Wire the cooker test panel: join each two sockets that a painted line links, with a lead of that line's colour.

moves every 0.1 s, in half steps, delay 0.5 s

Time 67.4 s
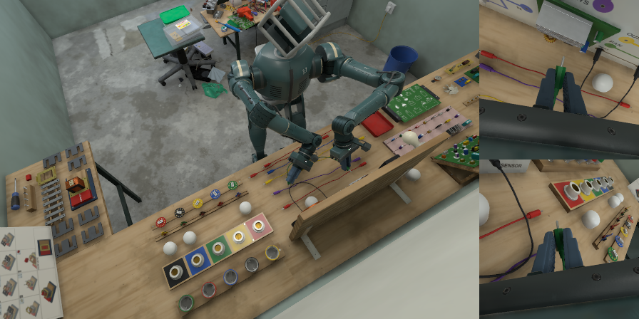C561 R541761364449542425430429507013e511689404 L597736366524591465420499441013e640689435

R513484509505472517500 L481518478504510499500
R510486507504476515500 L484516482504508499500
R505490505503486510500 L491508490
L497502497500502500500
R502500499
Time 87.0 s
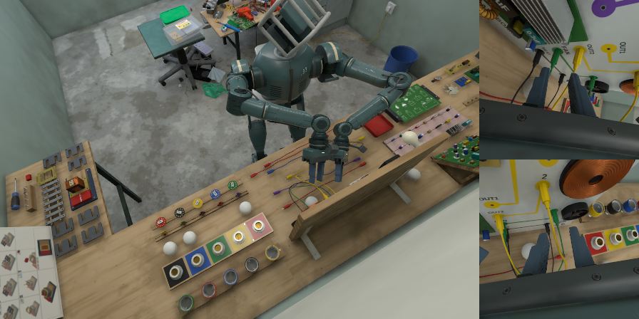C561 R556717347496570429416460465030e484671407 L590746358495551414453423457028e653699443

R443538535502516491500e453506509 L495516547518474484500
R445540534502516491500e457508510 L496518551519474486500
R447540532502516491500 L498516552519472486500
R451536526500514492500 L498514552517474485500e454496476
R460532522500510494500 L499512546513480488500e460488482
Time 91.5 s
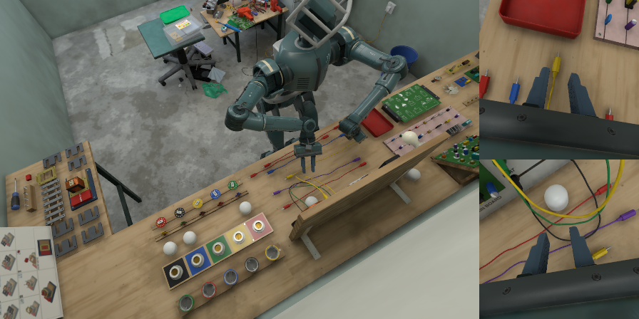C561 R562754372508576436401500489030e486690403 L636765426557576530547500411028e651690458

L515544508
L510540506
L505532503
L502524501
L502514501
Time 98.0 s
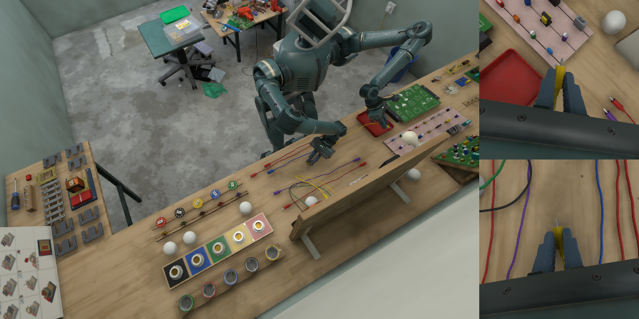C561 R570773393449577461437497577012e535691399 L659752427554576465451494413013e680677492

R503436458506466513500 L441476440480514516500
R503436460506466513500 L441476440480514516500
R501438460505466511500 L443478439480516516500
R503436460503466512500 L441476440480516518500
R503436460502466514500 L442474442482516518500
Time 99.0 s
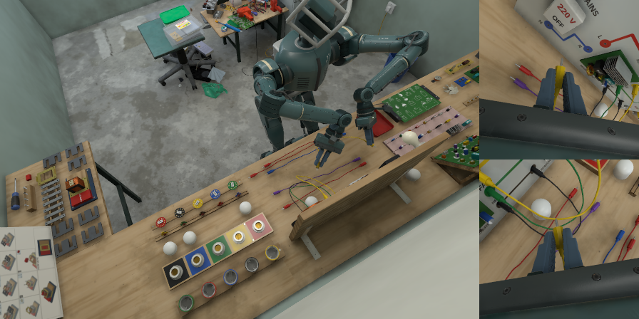C561 R571738372466573442406474523012e518672404 L629739394518566427439450439013e674681480

R504436462498466513500 L442474444485514521500
R504436462498466513500 L442474444485514521500e477522471
R503436460498464513500 L440472444485516521500
R504438462495466512500 L443474445485516521500
R505442465494470510500e480490512 L449476452487514520500
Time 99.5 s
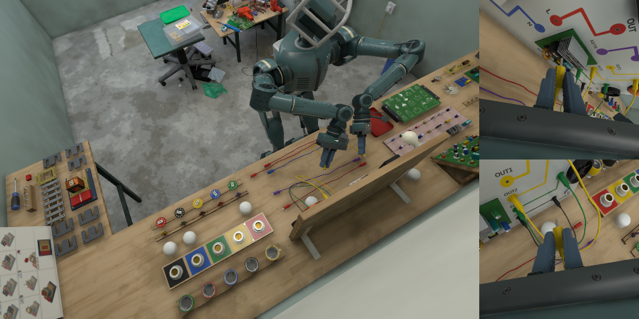C561 R572720361478570432407463492012e510667407 L613732378496555416443430457013e670686473

R504450472496474509500e484490511 L457480460490510517500
R502472485497484505500 L474486476494506510500
R501492496
hold
hold
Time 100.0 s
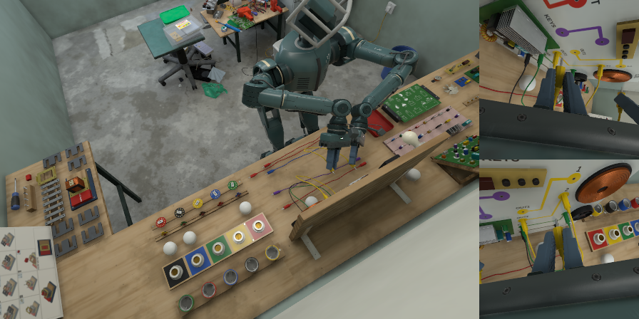C561 R573705351491567426418454468012e504665410 L599726364477542412451417473013e665692466

hold
hold
R500502500
hold
hold
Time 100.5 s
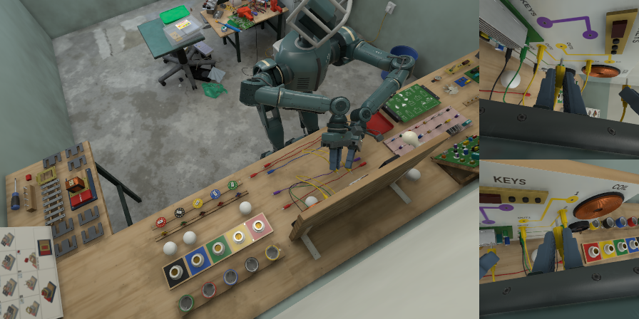C561 R573699348497565424422450461012e502664411 L595723360471538412455413477013e661695463

hold
R487510483501500502500 L486512479
R475522463 L470524459
R467530451501498502500 L456534448
R467528451 L458532447
R478520458500498500500 L472524452
R488514464 L484518459
R497510468 L495512466
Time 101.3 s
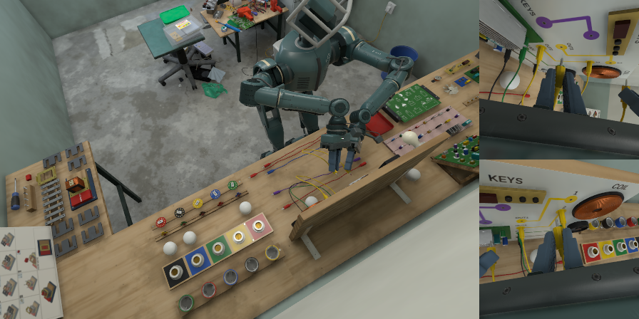C561 R571702345496565424423450461012e501666410 L592726356471538412455413477013e657697460

R504506472 L503506472
R509502479 L506504477
R510500483 L507500481
R509500481500500500500 L510500483
R511500480 L511500480e482490497
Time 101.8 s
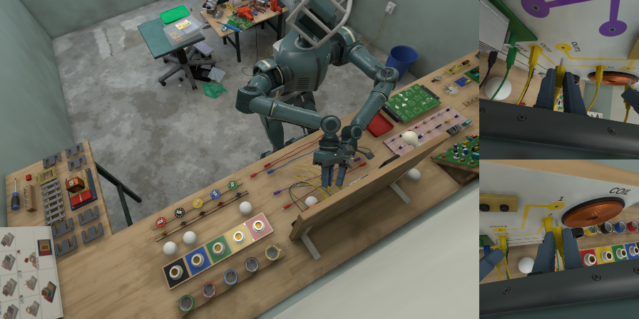C561 R566707334497566425424450460012e498670408 L585732344471538412455414477013e645701453

R512502478 L514500475
R512502476 L514498475
R510502476 L510498478
R509502481
hold
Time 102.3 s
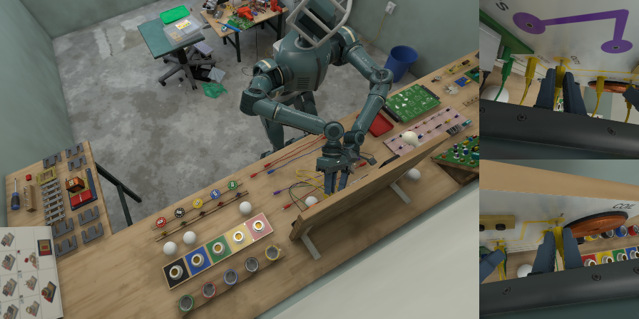C561 R568707328496566425424450460013e503672406 L587732339471538412455413477013e639700451

hold
R502502493 L504498493
R500502500498498499512 L501498498498498501512
R499502502 L501498498498498501500
L498500501
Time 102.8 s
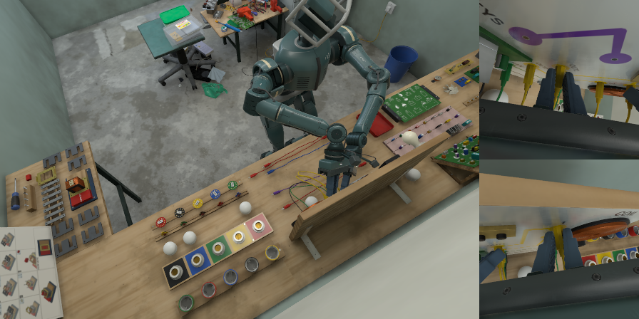C561 R569707327496566425424450460013e506672405 L588732337471539413455414477013e637700451

hold
R499496504 L502500506
R500482521 L509492524
R499468542500500500505 L516484548501498498508
R495472555501502498500 L523488560505494496500
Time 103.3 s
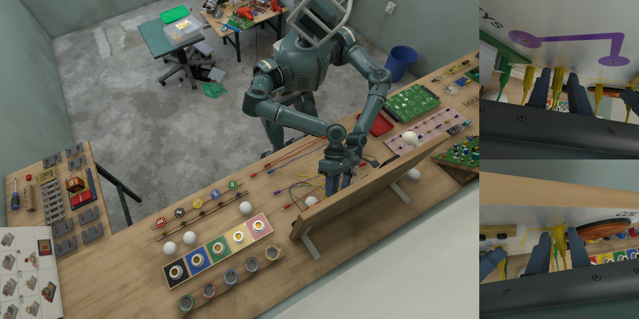C561 R569708327497566425424450459025e504672405 L588732337472538412455414477025e638699451

R485488558505506495500 L528504561511488495500
R473510560506508490500e459492518 L530524556516482491500
R466524562507510488500 L532538555521476488500
R463534560507510488500 L531544551523472487500e500476506
R464538558507510488500 L528542548523472487500e490474503
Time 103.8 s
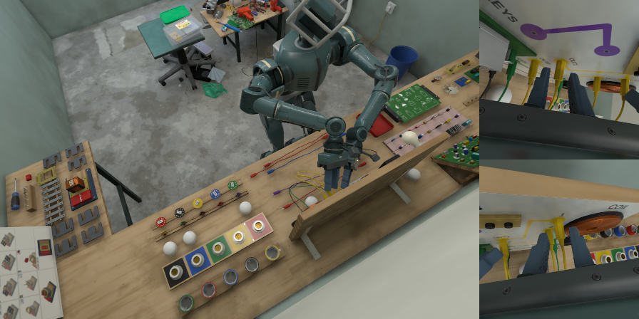C561 R568703333497566425424450460030e502670407 L590730344473539412455414476031e644698453

R466544555507510490500 L528540546523474485500
R467544553507510490500 L525538545523474485500
R468548549507510490500 L524536541521472488500
R467550545506510490500 L523534537521472488500
R468554542506510490500 L523532537523472487500
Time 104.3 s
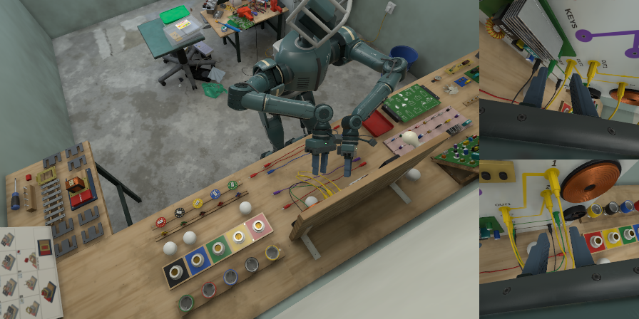C561 R560708350497570428416460464030e491669411 L598738359495555417455424453033e652693458

R471554537507508490500 L523528537523472487500
R473556530507508490500e468542503 L522526535523472487500
R476556526506510490500e471546500 L520524534524474489500
R477558521506510490500e474540503 L521524536524474489500
R479558514506508490500 L522524535522474490500
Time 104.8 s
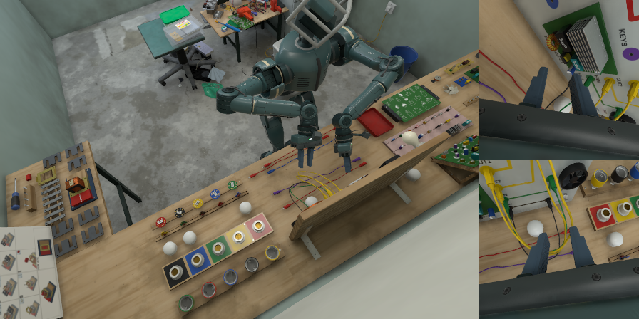C561 R550722364498574433409471471030e477678414 L605748371524571434464443426033e645689456

R480558510503508489500e475542507 L522522535524474489500
R483560505503510489500e476546505 L524522535524472491500
R485560498502510487500 L525522537524472491500
R487560491501510487500 L525522537524474489500
R488560487501510487500e487538504 L525522539524474489500
